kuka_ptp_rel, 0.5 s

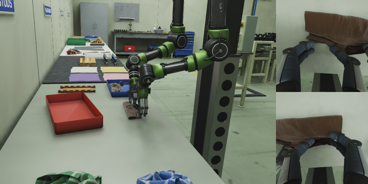R joints -18 -11 86 41 -66 94, 358 -61 850, 1 -1 -100, -1 -100 1, 39, tips 0 -29 145, 12 27 146, -12 28 147. L joints -15 -13 88 42 -68 91, 341 81 846, 0 0 -100, 0 -100 0, 40, tips 0 29 146, 12 -28 147, -12 -28 147. Torso joints 830. Base. Camera 637 1257 1316, -22 -93 -29, -98 21 4

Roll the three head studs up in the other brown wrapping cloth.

R: PTP_REL {A1 0.13, A2 -0.43, A3 1.77, A4 -0.24, A5 -1.62, A6 1.14}
R: GRIP(40.7)
R: SET_index({index_x 0.0, index_y 1.3, index_z 0.9})
L: PTP_REL {A1 -0.45, A2 -0.82, A3 0.19, A4 0.18, A5 0.42, A6 -0.49}
